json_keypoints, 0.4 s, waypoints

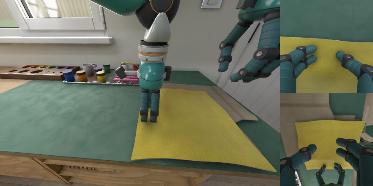R 397 -206 146, 1 1 -100, -100 8 -1, 38, tips 0 -28 146, 12 27 147, -12 27 147. L 403 -27 19, 0 0 -100, 99 -10 0, 38, tips 0 28 145, 12 -27 146, -12 -27 147. Base. Head 0 33. Camera 197 0 215, 84 0 -55, 0 -100 0
{"right": {"points": [396.5, -206.7, 265.7, 426.5, -208.1, 145.9, 368.2, -203.6, 145.5], "thumb": [0.0, -28.4, 145.6], "index": [11.5, 27.2, 146.7], "middle": [-11.5, 27.2, 146.8]}, "left": {"points": [403.3, -27.0, 139.1, 431.7, -29.9, 19.0, 374.1, -24.0, 19.2], "thumb": [0.0, 27.9, 145.4], "index": [11.5, -27.2, 146.2], "middle": [-11.5, -26.9, 146.5]}, "base": [0.0, 0.0, 0.000], "head": [0.000, 0.578]}

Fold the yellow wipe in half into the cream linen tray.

{"right": {"points": [396.7, -206.7, 265.4, 426.7, -208.2, 145.6, 368.4, -203.6, 145.2], "thumb": [0.0, -28.5, 145.8], "index": [11.5, 27.8, 146.4], "middle": [-11.5, 27.0, 147.3]}, "left": {"points": [403.2, -27.0, 136.8, 421.6, -28.8, 16.7, 383.8, -24.9, 16.9], "thumb": [0.0, 21.9, 145.5], "index": [11.5, -21.2, 146.8], "middle": [-11.5, -22.0, 146.5]}, "base": [0.1, 0.1, 0.000]}
